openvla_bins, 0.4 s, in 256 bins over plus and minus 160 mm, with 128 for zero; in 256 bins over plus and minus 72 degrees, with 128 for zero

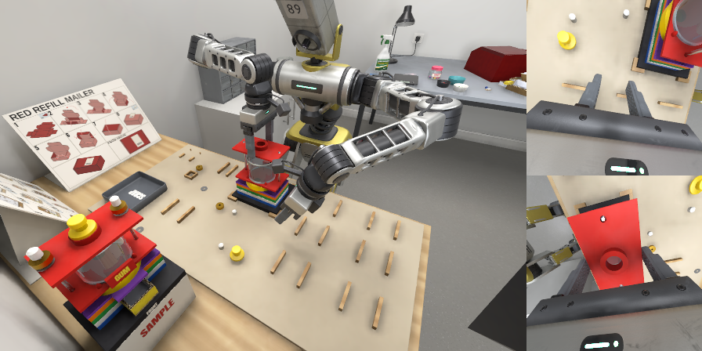R -7 -86 708, 3 78 62, -52 54 -66, 87. L 55 93 629, -37 55 75, 52 -55 66, 42. Base. Camera 1398, -3 -78 -62

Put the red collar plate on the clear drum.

129 135 134 128 128 128 196 128 128 128 128 128 128 98 128 128 128
